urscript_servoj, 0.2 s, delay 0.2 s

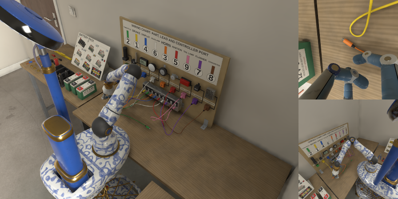R joints 0 52 59 113 -78 34 -136, 405 382 61, 17 33 -93, -45 -81 -38, 29, tips 0 29 102, 17 9 132, -17 10 132. Torso joints 525. Base. Camera -415 -755 1236, 56 50 -66, 67 -74 1
servoj([-0.0025, 0.9009, 1.0247, 1.9767, -1.3542, 0.5847, -2.3723])
rq_move(203)
set_thumb([0.000, 0.029, 0.102])
set_index([0.017, 0.009, 0.132])
set_middle([-0.017, 0.010, 0.132])
set_torso([0.525])
set_base([0.000, 0.000, 0.0000])

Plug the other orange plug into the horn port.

servoj([-0.0142, 0.9072, 1.0044, 1.9809, -1.3807, 0.5701, -2.3474])
rq_move(204)
set_thumb([0.000, 0.028, 0.101])
set_base([0.000, 0.000, -0.0001])
